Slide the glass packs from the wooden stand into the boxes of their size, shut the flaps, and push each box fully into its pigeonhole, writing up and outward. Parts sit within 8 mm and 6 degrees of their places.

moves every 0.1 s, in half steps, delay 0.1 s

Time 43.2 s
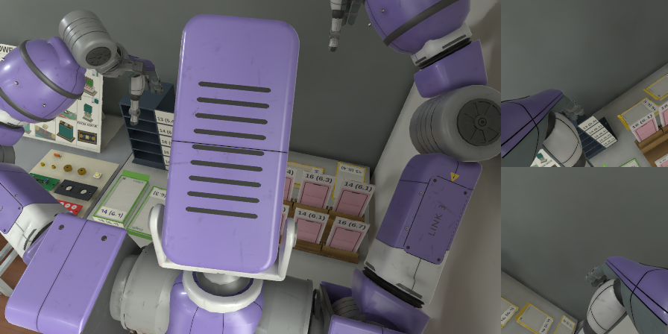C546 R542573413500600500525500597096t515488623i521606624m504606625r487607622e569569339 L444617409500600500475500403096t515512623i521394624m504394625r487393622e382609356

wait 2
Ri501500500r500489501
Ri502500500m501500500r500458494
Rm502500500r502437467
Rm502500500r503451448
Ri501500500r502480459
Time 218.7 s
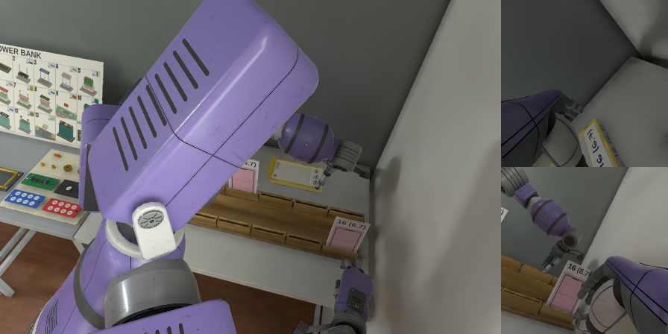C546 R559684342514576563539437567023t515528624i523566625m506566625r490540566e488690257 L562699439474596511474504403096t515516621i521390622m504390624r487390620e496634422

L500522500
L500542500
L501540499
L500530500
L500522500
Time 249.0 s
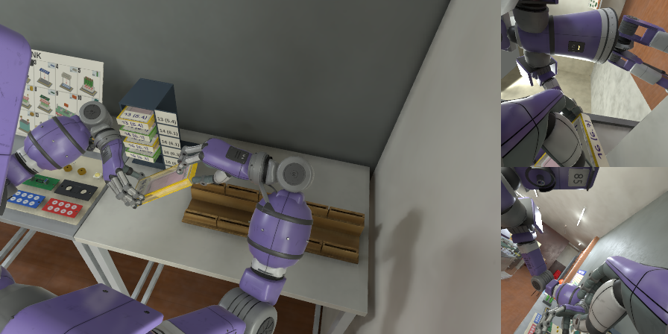C546 R472633373430568521435427518023t515528624i524566626m506566625r490540566e502665310 L435673392567571479498530596090t515510623i521405625m504405626r487404622e354657377

L492534511483452534500
L480536503490448530500
L472536498495446528500
L465536491499444524500
L459536485503444523500
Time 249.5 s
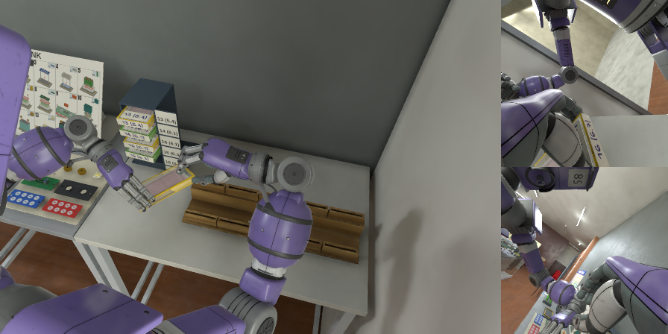C546 R472633373429568521435427518023t515528624i524566626m506566625r490540566e502665310 L430684395548588499445531577090t515510623i521405625m504405626r487404622e341657373

L456536482506442523500e409476459
L456534482507442521500t498461503m501515499r499506500
L457536489507442521500
L466534503506446520500
L481532534504454516500
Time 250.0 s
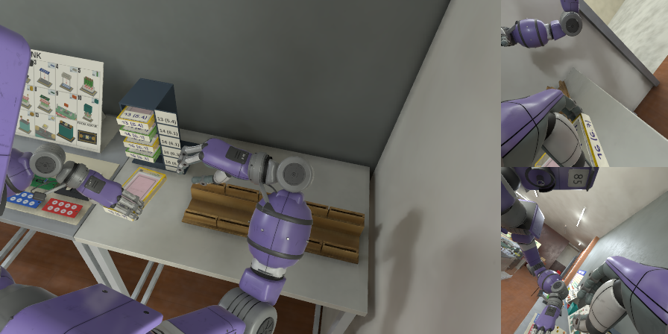C546 R471633373429568521435427518023t515528624i524566626m506566625r490540566e502666310 L417695392520595524407511536090t514510623i521405625m505405626r486404621e320652363

L497524564503468511500
L507514571502482507500
L512508562
L513502549501498501500
L510500535
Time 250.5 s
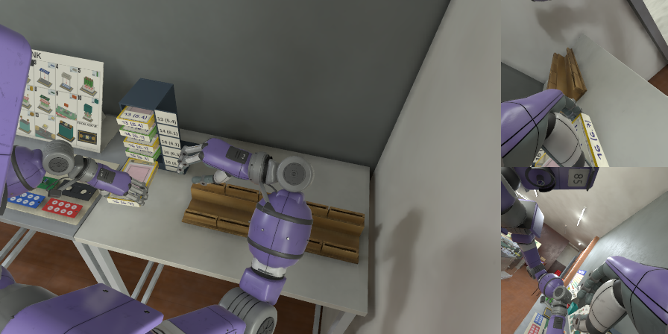C546 R472633373430568521434427518023t515528624i524566626m506566625r490540566e502666310 L417700408508596528401504515090t514510623i521405625m505405626r486404621e324654365

L510500521
L510500510
L504500510501502499500
L499500516501506499500
L495500526503508500500
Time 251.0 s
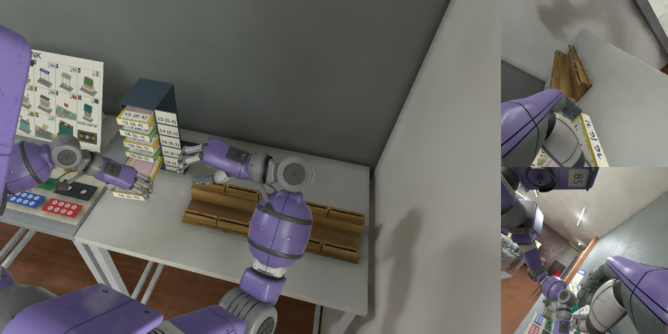C546 R472633373430568521434427518023t515528624i524566626m506566625r490540566e502666310 L419700413508595529401504516090t514510623i521405625m505405626r486404621e329655367

L492502534503510500500
L495506545506510500500
L502508555510508498500
L506512556511504497500
L511510558514502497500t500461503r501507501
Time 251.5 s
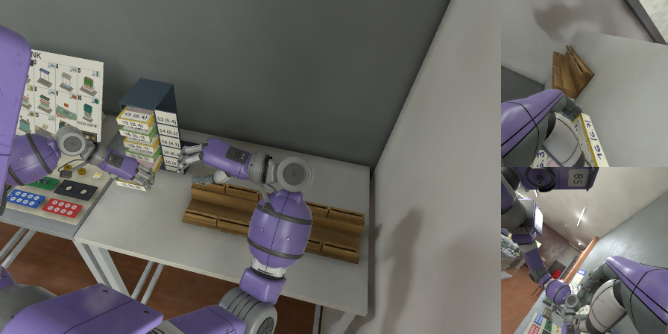C546 R472633373430568521434427518023t515528624i524566626m506566625r490540566e502666310 L418701425512594533403503525090t514510623i521405625m505405626r486404621e333655370

L512510551513500498500
L510508544511500497500
L505506524
L502500507
Lr500506500
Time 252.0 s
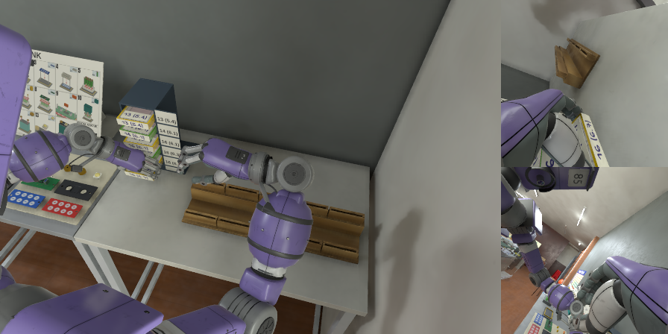C546 R472633373430568521434427518023t515528624i524566626m506566625r490540566e502666310 L420703436514590541403503526090t514510623i521405625m505405626r487404622e340657373

hold
Rt500497500i500503499m500503500 Lt500471504i500522500m500511499r500504500
Rt500491500i500508499m500509500 Lt500490502i500507501m500504500r500501500
Rt500486500i500513500m500514500 Lt500501500i500499500m500499500r500499500
Rt500483500i500516500m500516500 Lt500501499
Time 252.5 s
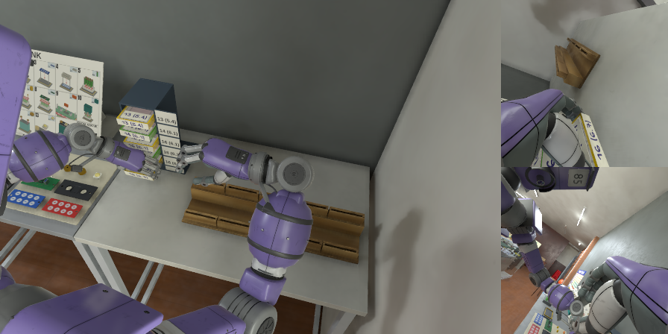C546 R472633373430568521435427518035t515522624i524572625m506572625r490540566e502666310 L420703436514590541403503526092t514512623i521405625m505405626r487404622e340657373

Rt500483500i500517500m500517500 Lt500501499i500498500m500498500r500498500
Rt500483500i500517500m500517500 Lt500502499i500498500m500498500r500497500
Rt500485500i500517500m500517500 Lt500505497i500494500m500493500r500493500
Rt500485499m500515500 Lt500507496i500488497m500488498r500488498
Ri500506500 Lt501504498
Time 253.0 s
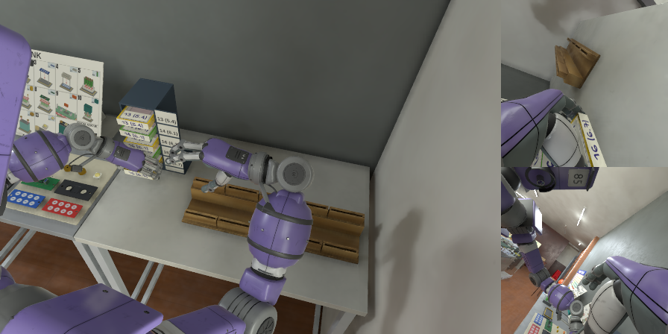C546 R472633373430568521435427518090t515495624i524601625m506600626r490540566e502666310 L420703436514590541403503526096t514517620i521398625m505398626r487397622e340657373

Ri500504499 Lt501501500
Lt501498501r501498499
Lt500497502
Lt500497502
Lt500498501
L500500497
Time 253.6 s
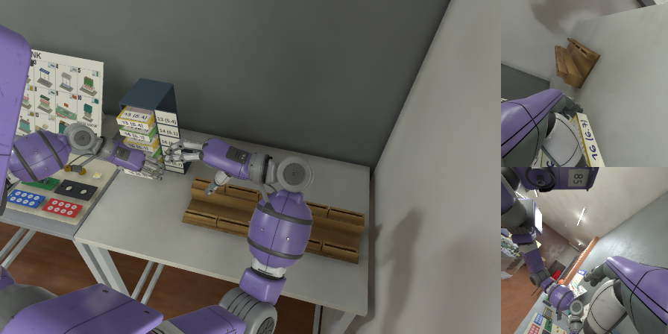C546 R472633373430568521435427518096t515488623i524606624m506606626r490540566e502666310 L420703436514590541403503526096t515517621i521390622m505391624r488389619e340657373

L494496483
L487492468
L485490461
L491490463497500500500
L515496473
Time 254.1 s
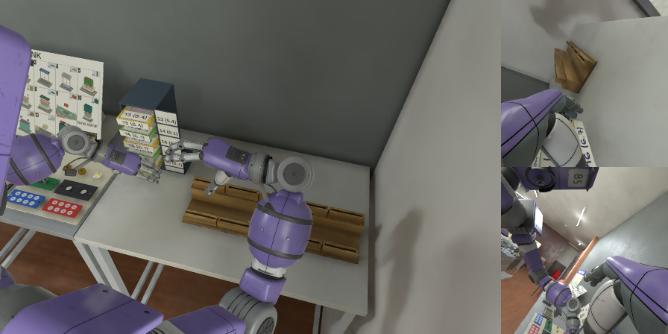C546 R472633373430568521435427518096t515488623i524606624m506606626r490540566e502666310 L418702430514590541403503526096t515516621i521390622m505391624r488389619e335657370

L539500483
L545502497
L540500508503502500500
L526500519510500498500
L516500527518500496500
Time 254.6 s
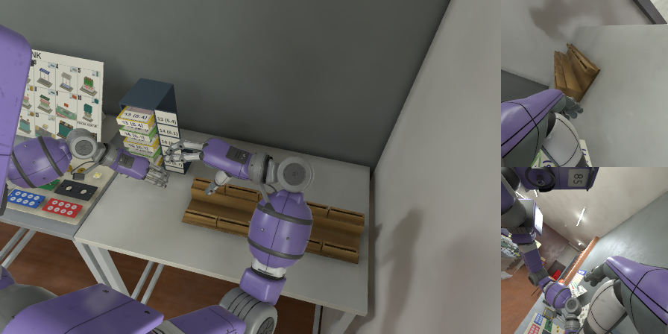C546 R472633373430568521435427518096t515488623i524606624m506606626r490540566e502666310 L426701427514591540403503526096t515516621i521390622m505391624r488389619e339658371

L509502528521500493500m499499500
L506502528520500494500
L506500525514500497500
L506500523
hold
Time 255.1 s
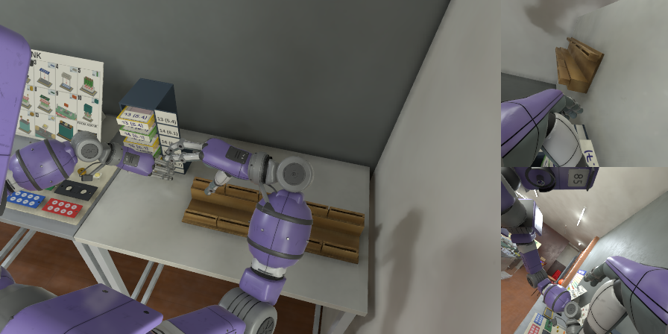C546 R472633373430568521434427518096t515488623i524606624m506606626r490540566e502666310 L429701435517582555404503526096t515516621i521390622m504390624r488389619e342660371

L500498500497500500500
L494490480490500502500
L487474459482500504500
L479450441480500506500
L475430431484502504500
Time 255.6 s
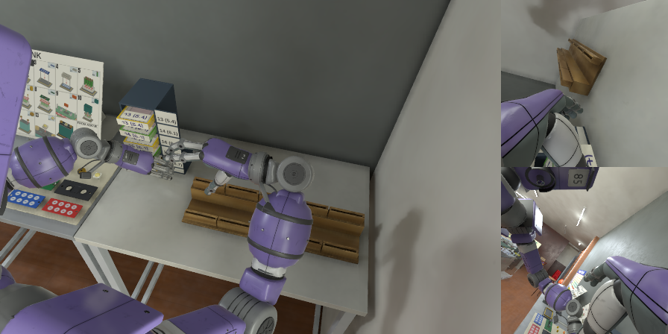C546 R472633373430568521435427518096t515488623i524606624m506606626r490540566e502666310 L428698432516586549403503526096t515516621i521390622m504390624r488389619e340658372

L471416430e445460496
L471414435e448458496
L478432451e462468496
L485454466
L493474482
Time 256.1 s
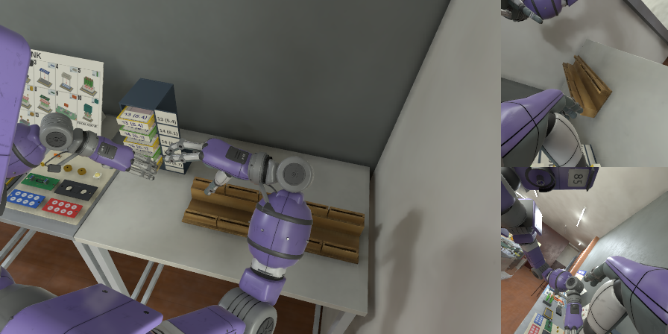C546 R471633373429568521435427518096t515488623i524606624m506606626r490540566e502666310 L421678414514589543404503526096t515516621i521390622m504390624r488389619e327649371

hold
hold
hold
hold
hold
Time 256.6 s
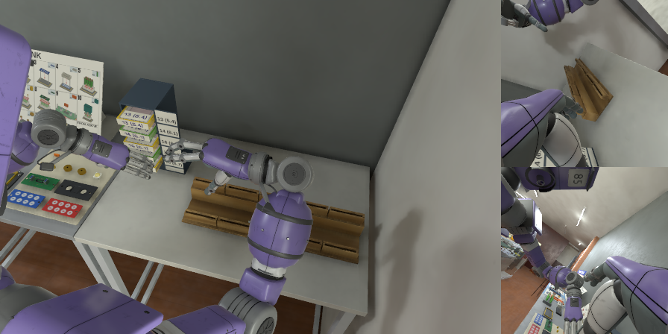C546 R472633373430568521435427518096t515488623i524606624m506606626r490540566e502666310 L421675412514589543404503526096t515516621i521390622m504390624r488389619e326648371

hold
hold
hold
hold
hold
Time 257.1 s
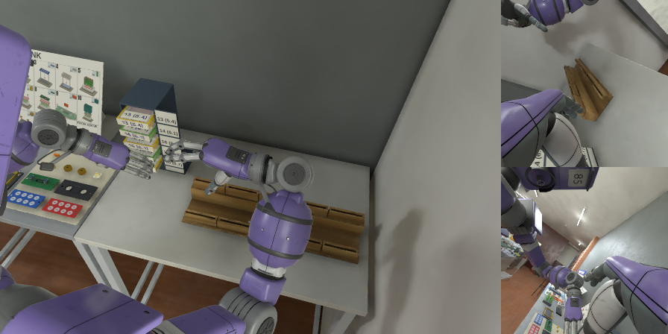C546 R472633373430568521435427518096t515488623i524606624m506606626r490540566e502666310 L421675412514589543404503526096t515516621i521390622m504390624r488389619e326648371

done
